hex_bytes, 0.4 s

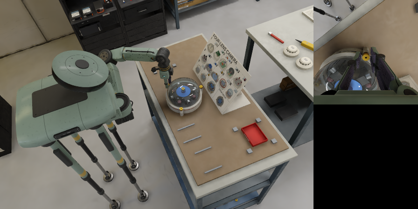R -104 1224 1066, 0 100 0, 21 0 98, 26. Base. Camera 1312, -11 80 59, 99 14 0

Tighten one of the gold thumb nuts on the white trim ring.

8017F97FC7F880C6CBEB3800800800
